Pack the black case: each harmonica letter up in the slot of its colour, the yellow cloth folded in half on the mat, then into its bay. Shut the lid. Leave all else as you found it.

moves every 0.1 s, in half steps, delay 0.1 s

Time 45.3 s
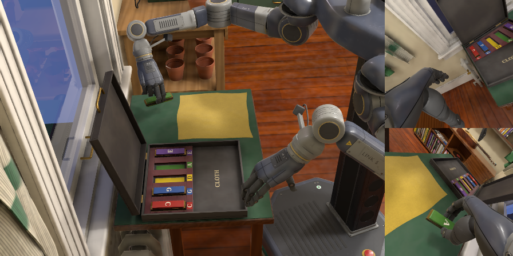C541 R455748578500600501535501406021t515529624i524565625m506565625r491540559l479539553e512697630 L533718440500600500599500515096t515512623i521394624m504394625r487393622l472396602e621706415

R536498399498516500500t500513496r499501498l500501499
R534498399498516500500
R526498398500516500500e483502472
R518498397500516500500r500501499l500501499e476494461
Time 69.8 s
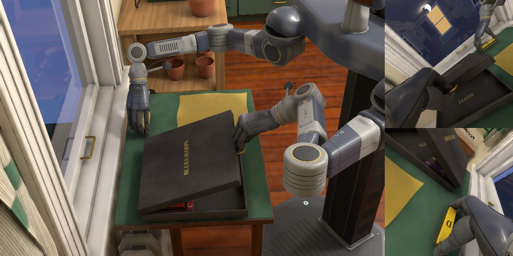C541 R443763564500600499500499400096t515489624i521603625m504601625r488595622l472596607e512713613 L521733500466594499594534499000t515454622i521448625m505453622r487452620l474444609e549684424

R502500498
L500500498
hold
Rt500507502i500497501m500497500 L492484497
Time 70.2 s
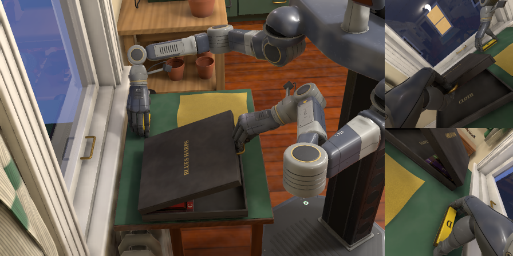C541 R443765565500600500500500400096t515489623i521603625m504601625r488595622l472596607e512713613 L521733500466594499594534499000t515454622i521448625m505453622r487452620l474444609e549684424

Rt501500500i500501500m500499500 L478458498502498502500
Rt500499500m500502500r500502500l500501499 L462432498503498506500e514468487
Rt500498499i500503499m500503500r500503500l500503499 L448416496503498508500e518458486
R502490498t500497498i500504498m500504500r500505500l500504498 L438410497501498508500e515460488
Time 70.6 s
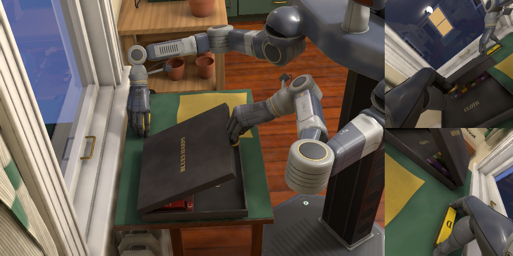C541 R443765564500600500500500400096t515487623i521603625m504602625r488596622l473596606e512713613 L516723500464593500593536500000t515454622i521448625m505453622r488452620l474444609e550680423

R502472498t500494496i500510495m500508497r500511499l500507496 L430412496501498508500e511472493
R500452500t500497498i500506497m500507497r500513497l500507496 L422416495501498508500e506478497
R500440500t501498499i500506497l500508495 L416422497501498508500i498516492m500505497r501502499e502480504
R500442498t500499500l499506496 L412430496501498508500e497484510
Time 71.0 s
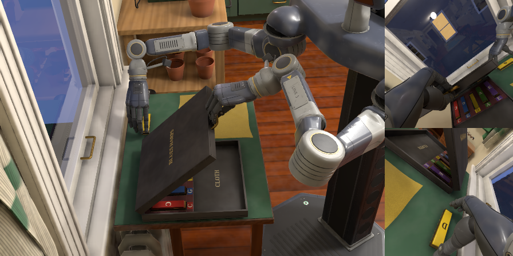C541 R443758564500600500500500400096t515482620i521607624m504610623r488609620l472604602e512711614 L501704500459591500591541499000t515454622i521450623m505453623r487452620l473443610e553673421

R502454498m500501500 L408438496501498508500i498515493l500504499e492486515
R502472500t500500501 L404444497501498510500i498514494e488490521
Rt500501500l500501500 L400450497501498510500e483496524
Rt501501500 L396460496501498510500e481500528
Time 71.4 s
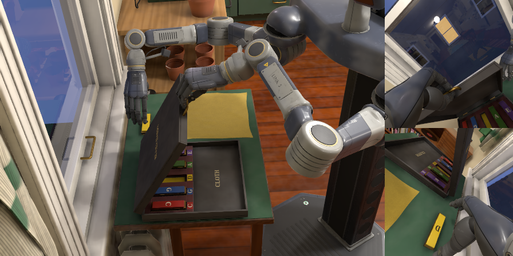C541 R443749564500600500500500400096t515482621i521607624m504611623r488611619l471609599e511706615 L481691500455589500589545500000t514454622i522450623m504452623r488451621l473442610e552669424

Rt500501500 L394468498499498512500e476504536
L392476498499498512500i497516492r501505498l501506498e473508541
L392482498499498512500t506472483e471510547
L398490498499498510500t505473484i497519490e468514553
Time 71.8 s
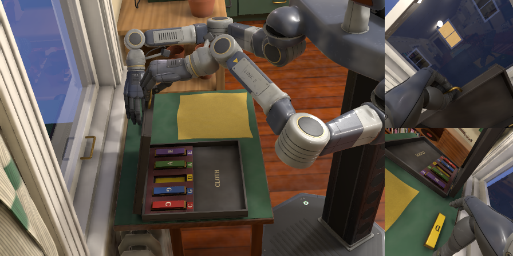C541 R443750564500600500500500400096t515483621i521607624m504611623r488611619l472609599e511707615 L458684500450587501587550500000t515452621i522447625m504452622r488450621l473441610e547669432

R502496498 L405496499499498510500e472516551
L418500499499498510500r500506497l502507498
L432502498499498508500t506472484i499519491r500505497l502506498
L440502499499498508500i499519491
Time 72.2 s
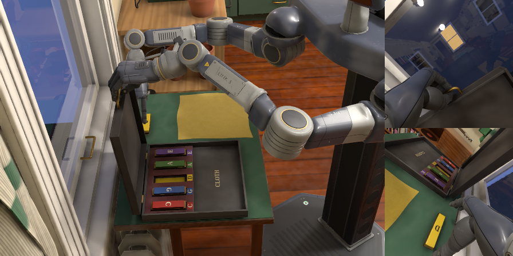C541 R443750564500600500500500400096t515483621i521607624m504611623r488611619l472609599e511706615 L438683500446584501584554500000t514452621i521447625m504452622r488452621l473441610e542672442

L448502500r501504498l502505498
L464498500499496506500t506472483i500520490r501502499l502504498
R504498500 L488492499
L502488500l499502499
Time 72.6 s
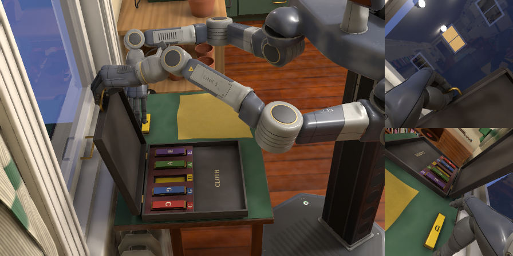C541 R443750564500600500500500400096t515483621i521607624m504611623r488611619l472609599e511706615 L428685500444583500583556500000t514452621i520447625m504452623r488453620l474442609e538675450

Ll499502499
hold
hold
Rt500501500i501503498m501499500r499492502
Rt500502501i502501499m501497501r500460498l502478508
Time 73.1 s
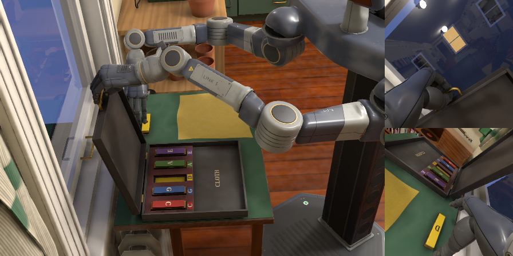C541 R443750564500600500500500400096t515483621i521607624m504611623r488611619l472609599e511706615 L428685500443582500582557500000t514452621i520447625m504452623r488453620l472441609e538675450

Rt500504502i503499500m502496502r501433473l505444500
Rt500504502i502500500m502496502r502441452l507433473
Rr502469451l505454454
Rr501493473l502483463 Li500519491
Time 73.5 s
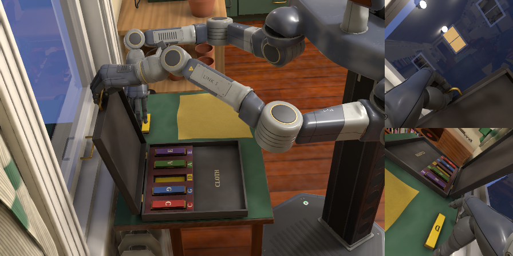C541 R443750564500600500500500400096t515486622i523603625m506608624r489546596l476555599e511706615 L428684500443582500582557500000t514452621i520447625m504452623r488453620l472441609e538675450

Rr501500490l500500483 Lt505473483i500518491
Rr500501497l500500495 Lt505474482m500505498
Rr500500498l500501497
Rr500500499l501500498 Lt506472483
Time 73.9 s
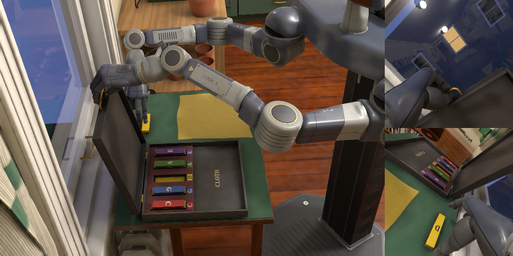C541 R443750564500600500500500400096t515488623i523603625m507607625r490540567l478539562e511706615 L428684500443582500582557500000t513452621i517446625m504452623r488453620l472441609e538675450

Li503519491
Lm502504498
hold
Lt507471484i501520491
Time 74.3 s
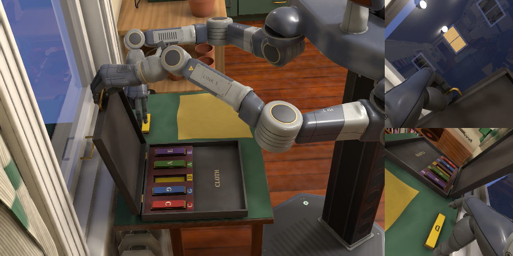C541 R443750564500600500500500400096t515488623i523603625m507607625r490540566l479539560e511706615 L428684500443582500582557501000t513453621i518447625m503453623r488453620l472442609e538675450

L506496501500500500500m501505497
hold
Lt506471483
hold
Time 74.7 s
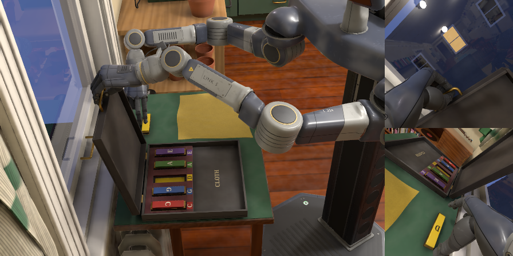C541 R443750564500600500500500400096t515488623i523604625m507607625r490540566l479539560e511706615 L428685500443582501582557500000t514452621i522449625m504453623r488453620l472442609e538676450

Rt500508501i500497500m500495500 L504494498t504476487i498514493m501504498l500502500
Rt500517501i500489500m500487500 Lt502491496i499506498m500502499r500501500l500501500
Rt500516501m500487500 Lt500501500i499499500m500499500r500499500l500499500
Rt500513501i501493499m500487501 Lt499503499i498496500m499497500r500498500l500498500
Rt499514500i501492499m500487500 Lt499503499i500496500m499495500r500496500l500497500
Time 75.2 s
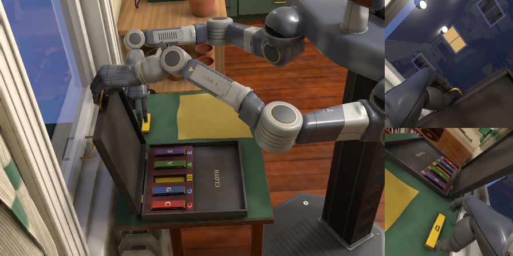C541 R443750564500600500500500400075t516504624i523592626m506594625r490540566l479539560e511706615 L427685500443582501582557500000t515455622i523447625m504453623r488452621l473441609e538676450

Rt499514500i500488500m500488500 Lt499504499i500495500m499494500r500495500l500495500
Ri500488500m500488500 Lt499515502i500489501m499486502r500489500l500492500
Rt500503500i500489500m500493500 Lt500522502i499486500m500484502r500485501l500491500
Rt500502500i500495500m500495500 Lt500523502i499489500m501486502r500488501l500492500
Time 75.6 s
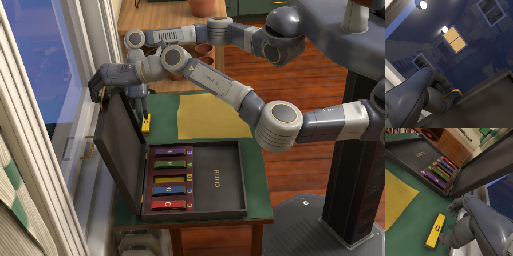C541 R443750564500600500500500400047t515518624i524580625m506579625r490540566l479539560e511706615 L428684500443582500582557500005t514461621i523439626m503442624r488444620l473434609e538675450

Rt500497500i500499500m500499500 Lt501523503r499490501
Rt501503500i500499500m500497500r500500499l500500499 Lt501523503
Rt500501500i500498500l500500499 Lt501523503i499500500m500499500
Rt500503500m500499500 Lt501525503m500499500r500498500
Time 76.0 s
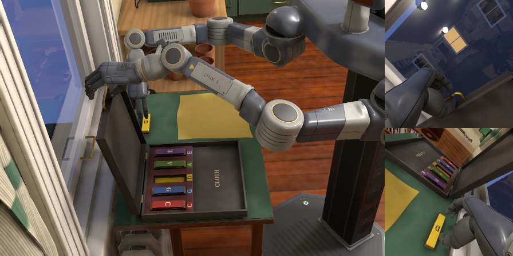C541 R443749564500600500500500400043t515518625i524577625m506576625r490540566l479539559e511706615 L428682500442582500582558501022t515469621i522431625m504432625r487431622l473428609e538675450

Rt500501500m500499500l500500501 Lt501525503
Rr500500501l500500501 L504514500t502526503
R502498500500506500500 L512498501t502525503
R500498500500514500500 L524476501
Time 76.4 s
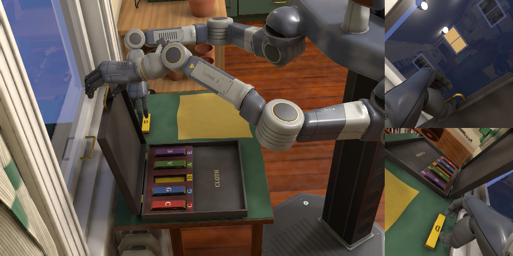C541 R443750564500600500499500400040t515519625i524575625m506574625r490540566l478539560e511706615 L428681500442582500582558501026t515472622i521431625m504431625r487430622l473428609e538674451

R502498500500522500500 L537466494t502521502
R504496498500530500500 L548468485t502513501
R504496498500534500500 L564482467501496494500t500504501e522480448
R504496498500536502500 L578504448501492488500t498493501e530482435
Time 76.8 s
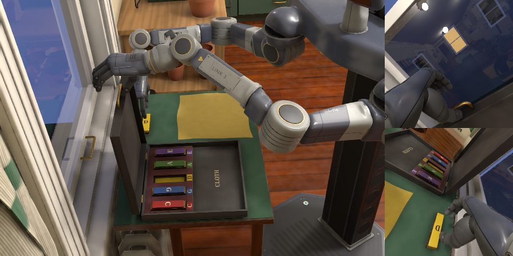C541 R443750564500600500481500402040t515520625i524575625m506574625r490540566l478539560e515708617 L436675498443582500582557501049t518495625i521431625m504431625r487430622l473428609e541671445

R502498498500536502500 L581524441502492486500t498484500
R502498500500536500500e522496515 L581532439504494486500t498483499
R502500500500536500500 L580536437504492484500
R502498500500536500500 L582536437502492484500
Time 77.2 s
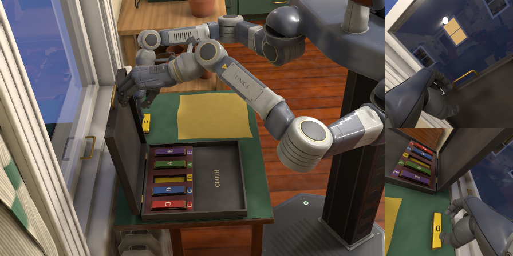C541 R443749564500600500455500411040t515520625i524575625m506574625r490540566l478539560e521708621 L453680485451587499587549507034t515480625i521431625m504431625r487430622l473428609e548670429

R502498500500536500500 L581534439502492484500e549508437
R502498498500536500500 L581534439502492484500t500499500e553504442
R504498498500536500500 L581534439502492484500e557508442
R502498500500536500500 L581534439504494486500e558512446
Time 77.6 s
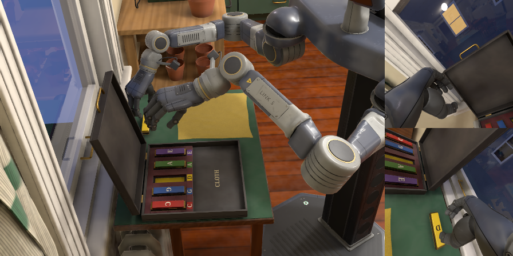C541 R443750564500600500432500427040t515520625i524575625m506574625r490540566l478539560e525708623 L471688471461592497591539513030t515476625i521431625m504431625r487430622l473428609e559671415

R502498500500536500500 L582536437504494486500e562514451
R502498498500536500500 L582536437502492484500e564520453
R502498498500536500500e502482504 L579534439502492484500e567518457
R502498500500536502500 L579534439502492486500e573518460
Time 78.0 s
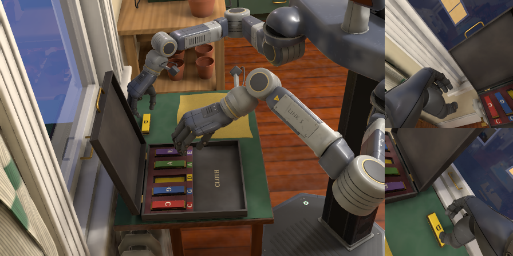C541 R443750564500600500415500448040t515520625i524575625m506574625r490540566l478539560e527705625 L489696458470595497594530518030t515476625i521431625m504431625r487430622l473428609e573675404

R502498500500536500500 L581534439504492486500e576524464
R502498500500536500500 L581534439504494486500e580524471
R502498498502536500500 L579532439502494486500
R504498498502536500500 L579534439502492486500
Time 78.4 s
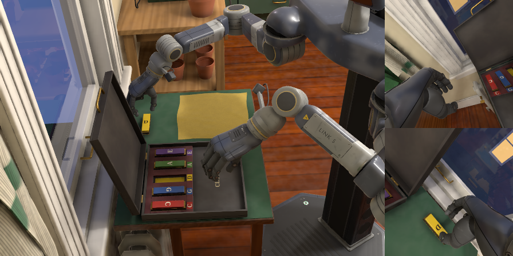C541 R443749564500600500404500473040t515520625i524575625m506574625r490540566l478539560e527702625 L506703444480598498595520524030t515476625i521431625m504431625r487430622l473428609e590679395

R502498498500532500500 L579534439504492486500
R502498500500530500500 L579534439504492486500e591528494
R502498500500522500500 L579534441502494486500
R502498500500512500500 L579532441502494486500
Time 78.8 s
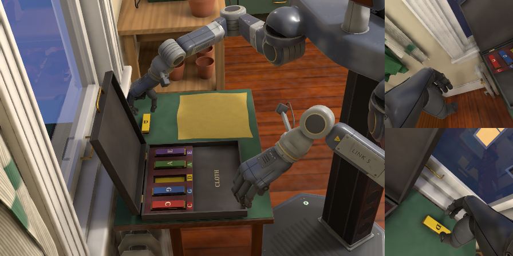C541 R443749564500600500400500496040t515520625i524575625m506574625r490540566l478539560e524702624 L523711431490599499595510530030t515476625i521431625m504431625r487430622l473428609e610687392

L573530446502494486500
L564526453501494488500e569520516
L544518467501496492500
L526510481500498496500
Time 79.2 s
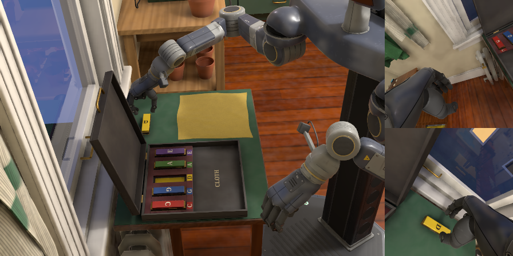C541 R443749564500600500400500500040t515520625i524575625m506574625r490540566l478539560e523702623 L538717419499600500594501534030t515476625i521431625m504431625r487430622l473428609e628693394

L513504491500498498500
hold
hold
hold
hold
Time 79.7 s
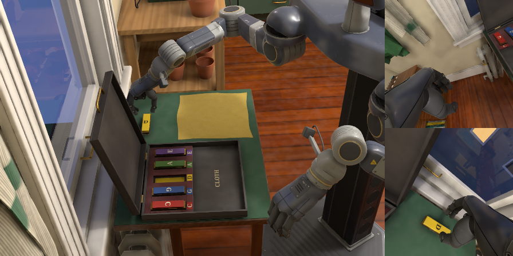C541 R443749564500600500400500499040t515520625i524575625m506574625r490540566l478539560e523702623 L541718418500600500594500535030t515476625i521431625m504431625r487430622l473428609e632695396

R502500502 L502500500
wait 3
R500522502t500503500i500499500m500499500r500500499
R500544504t501507499i500496500m500497500r500500498l501500498e502516498
R502550504t500503500i500498500m500499500r500500499l500500499
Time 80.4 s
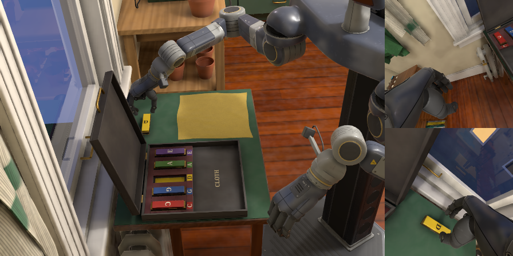C541 R443751565500600500400500499039t515520625i524575625m506574625r490540566l478539560e523704623 L541718418500600500594500535030t515476625i521431625m504431625r487430622l473428609e632695396

R502542504t500499500r500500501
R502534500r500500501l500500501
R502526500
R502514500
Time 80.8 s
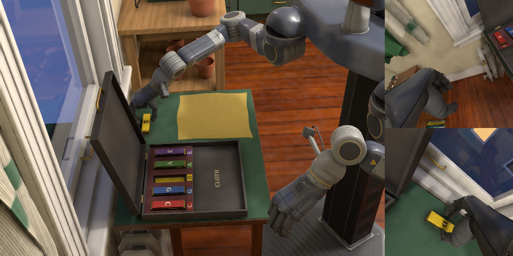C541 R443761565500600500400500499036t515522624i524572625m506573625r490540566l478539559e524708623 L541718418500600500594500535030t515476625i521431625m504431625r487430622l473428609e632695396

hold
hold
hold
Rt500505500i500495500m500495500
hold
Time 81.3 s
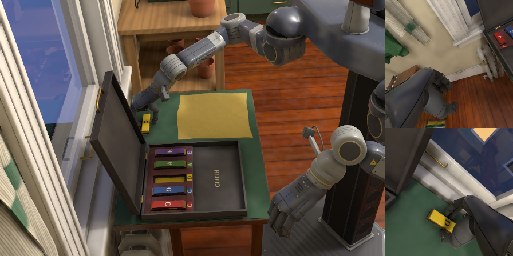C541 R443763565500600500400500499037t515521624i524572625m506573625r490540566l479539560e525709622 L541718418500600500594500535030t515476625i521431625m504431625r487430622l473428609e632695396

Rt500505500i500495500m500495500
Rt500504500i500495500m500495500
Rt500504500i500495500m500495500
Rt500504500i500494500m500495500
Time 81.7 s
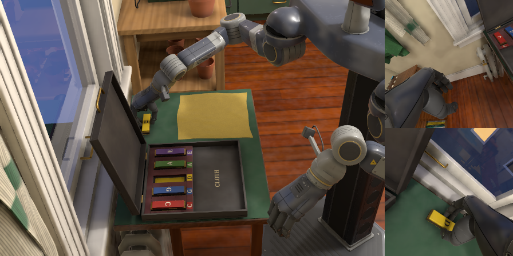C541 R443763565500600500400500499025t515527624i524566626m506567625r490540566l479539560e524709622 L541718418500600500594500535030t515476625i521431625m504431625r487430622l473428609e632695396

Rt500503499i500498499m500499499
Rt501509498i499497499m500498499r500500498l500500499
Rt501514496i499495498m500495498r500500497l501500497
Rt501515496i499493498m500494498
R500482500i499492498m499493498r500500497l501501497
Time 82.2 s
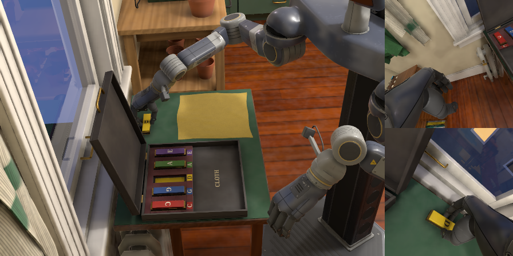C541 R443763565500600500400500499022t515528624i524565626m507565625r490540565l479539558e524709622 L541718418500600500594500535030t515476625i521431625m504431625r487430622l473428609e632695396

R500454500r500500497l501500497
R507436493500496500500t501514496i499492498e491462505
R518434480500488500500r500500497l500500498e493460505
R526450465500478500500e496472504
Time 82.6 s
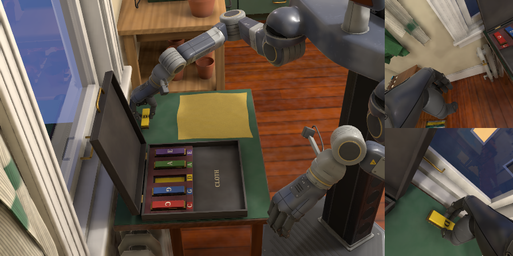C541 R443755565500600500400500498021t515529624i524564625m506565625r490540561l479539555e524705623 L540718418500600500594500535030t515476625i521431625m504431625r487430622l473428609e632695396

R533476455500470500500m500493497r500501497l500500498e500488502
R538492448500464500500e502498502
R540498446498464500500l500501498e500502500
R541498444498464500500e496502498
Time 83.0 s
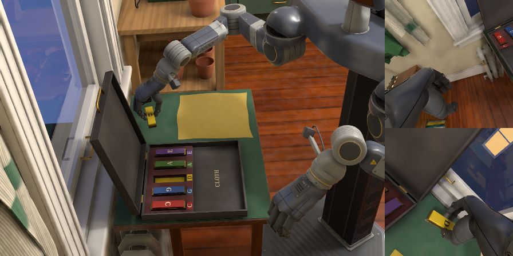C541 R450749555500600501403500477021t515529624i524564625m506564625r490540558l479540553e524701624 L541718418500600500594500535030t515476625i521431625m504431625r487430622l473428609e632695396

R543498444500462500500r499501499e493502495
R543500444500462500500e489498495
R540500446500464500500
R539498444500464500500r500501499l500501499
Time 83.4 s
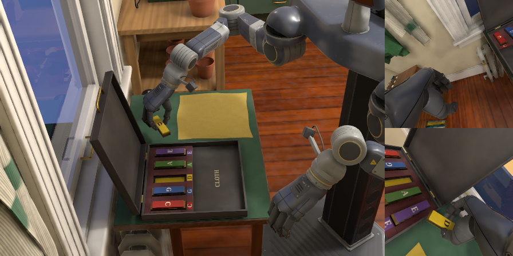C541 R458749543500600500413500451021t515529624i524564625m506564625r490541557l478541552e522701623 L541719418500600500594500535030t515476625i521431625m504431625r487430622l473428609e632695396

R535498444498464500500
R526498445498462500500
R518498446500462500500
R510498447500464500500e459492471
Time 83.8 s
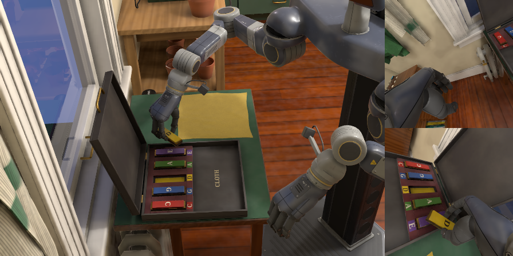C541 R465749530500600500430500429021t515529624i524564625m506564625r490542556l478542551e517702620 L541718418500600500594500535030t515476625i521431625m504431625r487430622l473428609e632695395

R504498446500464500500
R500498446500464500500
R500500446498464500500
R500498446498464500500
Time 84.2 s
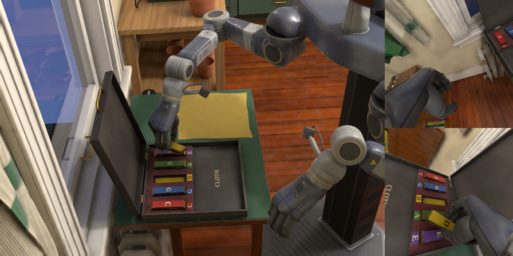C541 R466748518500600501453500412021t515529624i524564625m506564625r490542556l478542551e508701613 L541718418500600500594500535030t515476625i521431625m504431625r487430622l473428609e632695396

R500498446500464500500
R502500446500464500500
R502500448498464500500
R501502454498466500500e467506450
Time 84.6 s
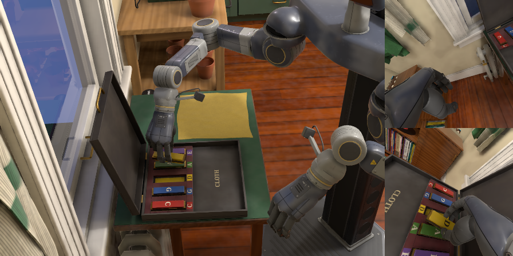C541 R466749506500600500479500402021t515529624i524564625m506564625r490542556l478542551e499704603 L541718418500600500594500535030t515476625i521431625m504431625r487430622l473428609e632695396

R500506462500472502500e473502457
R501518474500482502500e484508468
R502532486
R500530496
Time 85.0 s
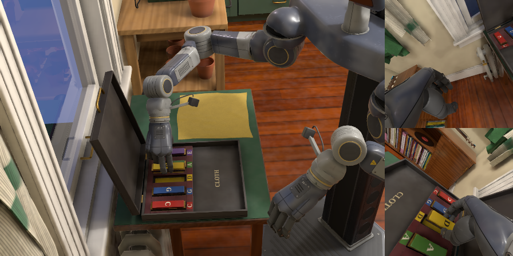C541 R466751497500600500500500400021t515529624i524564625m506564625r490542556l478542551e493705594 L541718418500600500594500535030t515476625i521431625m504431625r487430622l473428609e632695396

R502514500500500500500
hold
hold
R500510504
